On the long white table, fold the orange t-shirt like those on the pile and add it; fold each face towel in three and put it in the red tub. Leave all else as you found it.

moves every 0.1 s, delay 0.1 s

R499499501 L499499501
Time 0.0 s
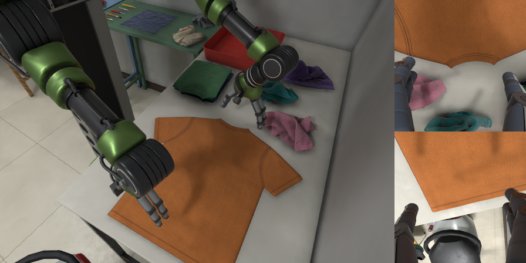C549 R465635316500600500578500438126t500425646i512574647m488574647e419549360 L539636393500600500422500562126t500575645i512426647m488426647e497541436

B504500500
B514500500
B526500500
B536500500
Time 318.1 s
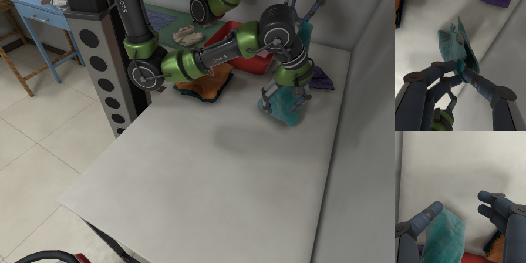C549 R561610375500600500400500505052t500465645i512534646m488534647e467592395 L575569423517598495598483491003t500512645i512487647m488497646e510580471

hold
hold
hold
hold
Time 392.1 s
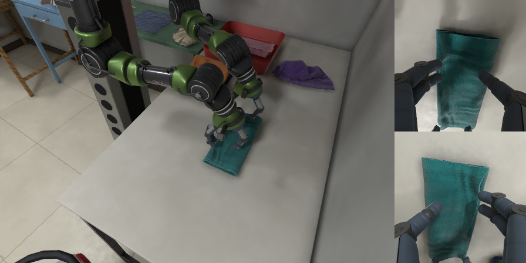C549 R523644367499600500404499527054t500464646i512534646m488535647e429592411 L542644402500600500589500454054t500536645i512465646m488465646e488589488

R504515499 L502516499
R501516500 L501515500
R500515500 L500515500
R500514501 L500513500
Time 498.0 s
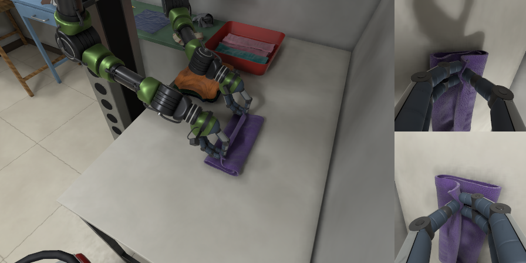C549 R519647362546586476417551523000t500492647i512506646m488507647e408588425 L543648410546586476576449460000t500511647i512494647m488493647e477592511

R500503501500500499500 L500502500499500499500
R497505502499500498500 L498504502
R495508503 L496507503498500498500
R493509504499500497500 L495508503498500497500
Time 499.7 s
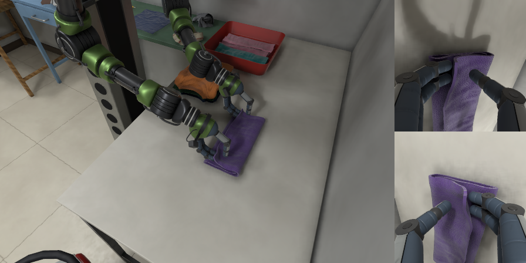C549 R518650362545586476417550522029t500476645i512522647m488523647e408588425 L543651411545586477576449460029t500524645i512478646m488478646e478592510

R498497501503500505500 L498497502502500505500
R497497502503500506500 L497498502503500505500
R497497502503500506500 L497497502503500506500
R496498502503500506500 L496498502504500506500
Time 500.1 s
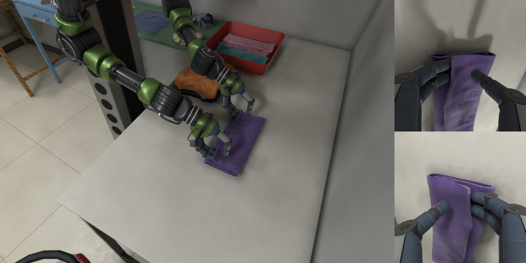C549 R518650363541589479414545523032t500475645i512524646m488524647e409589424 L543650411541589479579454459032t500525645i512476647m488476646e478592510

R495498503503500507500 L495498503504500507500
R493499504504500507500 L492499504504500507500
R492499506504500508500 L491499504504500508500
R490499507504500508500 L489499505504500508500
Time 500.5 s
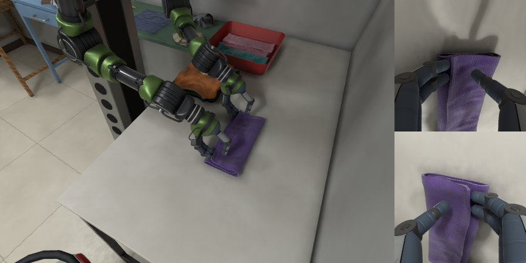C549 R516649363534592482411538525032t500475645i512524646m488524647e410589424 L541650412534592483582462457032t500525645i512476647m488476646e478592509

R489499508504500508500 L488499505504500508500
R488499509505500509500 L487499506504500508500
R488498509505500509500 L486498505505500509500
R489497509505500510500 L486498505505500510500
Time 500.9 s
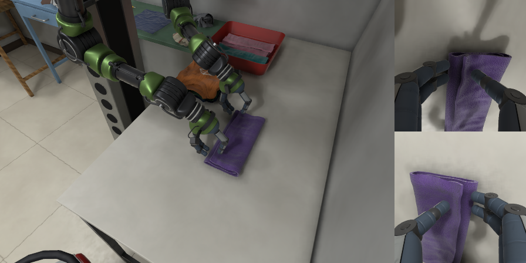C549 R513650366526596487408528526032t500475645i512524646m488524647e410589424 L538650413526596487585471456032t500525645i512476647m488476646e478592508

R490497510505500510500 L486496503505500510500
R491495510505500510500 L487495502505500510500
R494494510505500509500 L489494500505500509500
R497493508504500508500 L492493498505500508500
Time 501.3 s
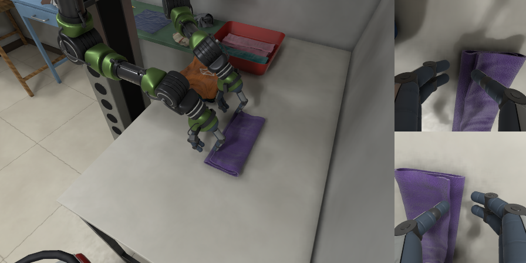C549 R509649369515599492405516528032t500475645i512524646m488524647e411589422 L533649414515599492587483454032t500525645i512476647m488476646e479592507

R502491507503500507500 L495491495504500507500
R506489506503500506500 L499489492503500506500
R511488505503500505500 L502488490502500505500
R513487504 L505488488502500504500
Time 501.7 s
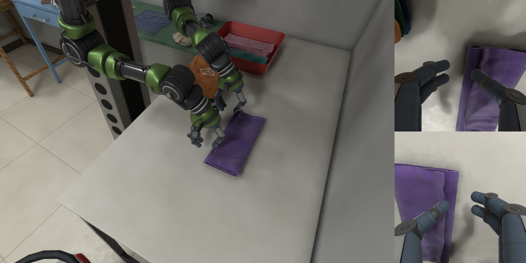C549 R509646371506600496404507528032t500475645i512524646m488524647e413590420 L531647413506600497588493454032t500525645i512476647m488476646e480592503

R511490503501500502500 L504490491
L502494495
hold
R499499501
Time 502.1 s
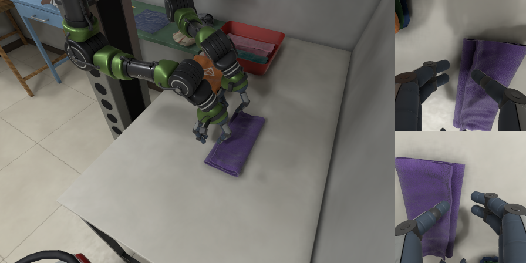C549 R513643372503600498404504528032t500475645i512524646m488524647e417591417 L532643410503600499589497454032t500525645i512476647m488476646e482591498

hold
hold
R501500500499500499500t500493500i500507500m500507500 L501500499499500498500t500507500i500493500m500493500
R504501500499500497500 L503500497498500497500
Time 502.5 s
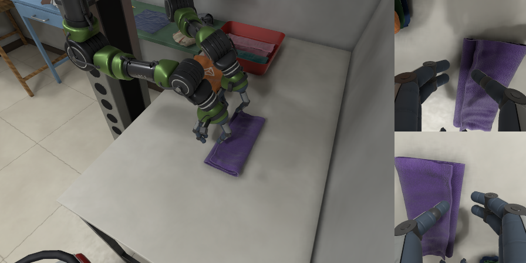C549 R513643372503600498404504528032t500475645i512524646m488524647e417591417 L532643410503600499589497454032t500525645i512476647m488476646e482591498

R506502500498500495500 L505502495497500495500
R507504499497499494500 L506503494496500494500
R507507499497499494500 L506506494496500494500
R507509499497499495500 L506508495497500494500
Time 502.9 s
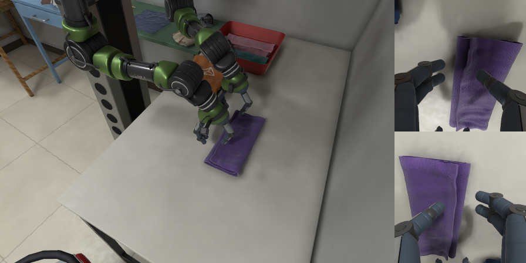C549 R515644372508600496404509528045t500468646i512531646m488531647e417591418 L534644408508600496588491454046t500532645i512469647m488469647e482591498

R506511500498500496500 L505511496498500496500
R504513500498500497500 L504512497498500497500
R502515501 L502515498499500498500
R501517501499500498500 L502517499499500498500
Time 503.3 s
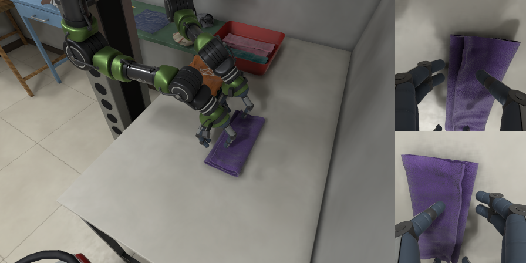C549 R517648371512599494405514527046t500468645i512531646m488531647e416591418 L536648406513599493588486454046t500532645i512469647m488469647e482591498

R501516501 L501517500
R500514501 L500515500
hold
R499504501
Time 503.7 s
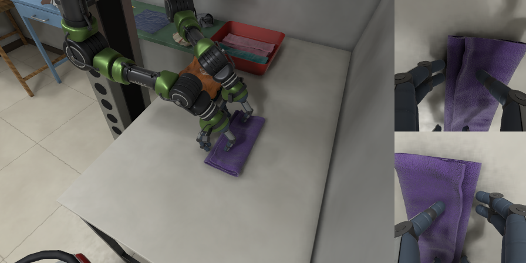C549 R517653371514599493405515527046t500468645i512531646m488531647e416591418 L536653406514599493587484454046t500532645i512469647m488469647e482591498

hold
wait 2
R500500500 L500500501
L500501501
R500501500
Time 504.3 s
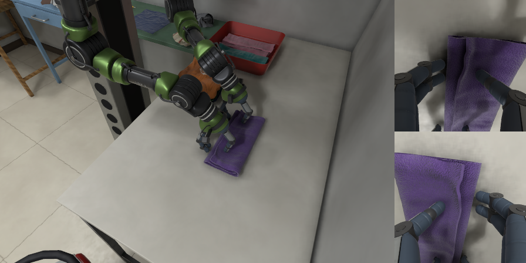C549 R517654371514599493405515527046t500468645i512531646m488531647e416591418 L536654406514599493587484454046t500532645i512469647m488469647e482591498

R500501501 L500501500
R500501501
R500502501 L499501500
L499502501
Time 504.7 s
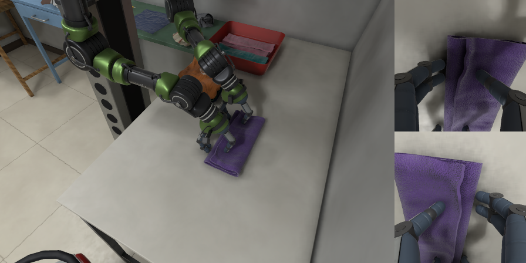C549 R518655371514599493405515527046t500468645i512531646m488531647e416591418 L537654405514599493587484454046t500532645i512469647m488469647e482591497

L500502501
L500502501
hold
R499501501
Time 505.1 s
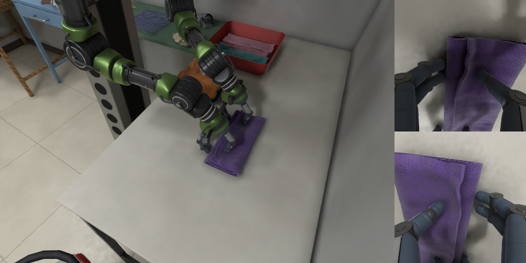C549 R518655371514599493405515527046t500468645i512531646m488531647e416591418 L537655405514599493588484454046t500532645i512469647m488469647e483591497

L500501500
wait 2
R500500500
hold
Rt500499500 Lt500500501
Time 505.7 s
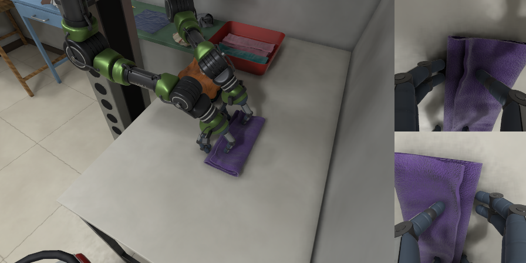C549 R518655371514599493405515527046t500468645i512531646m488531647e416591418 L537655405514599493587484454046t500532645i512469647m488469647e483591497

hold
hold
R499501501 L499501501
hold
hold
R500501501 L500501501
Lt500500499
R500502501 L500502501
Rt500501500
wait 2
R501501500t500505500i500495500m500496500 Lt500496500i500505500m500504500
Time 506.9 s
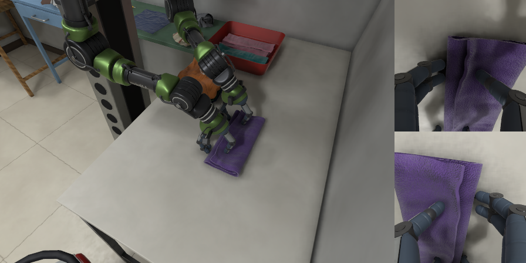C549 R518655371514599493405515527046t500468645i512531646m488531646e417591417 L537656405514599493587484454046t500532645i512469646m488469646e483591497

R502501500 L502501500
R503501500t500505500 L503501499t500496500
R503501500t500505500i500495500m500496500 L504500499t500496500i500505500m500504500
R503500500t500505500i500496500m500496500 L503500499t500496500i500504500m500504500
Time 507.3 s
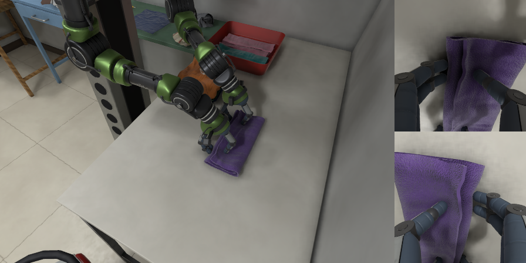C549 R519656371514599493405515527038t500472645i512527646m488527646e417591417 L537656405514599493588484454038t500528645i512474646m488473646e483591497

R503500500t500505500i500496500m500496500 L503500499t500496500i500505500m500504500
R503500500t500505500i500495500m500496500 L503501499t500496500i500505500m500504500
R503501499t500505500m500496500 L503501499t500496500m500504500
R503501499t500505500i500495500m500496500 L503500499t500496500i500505500m500504500
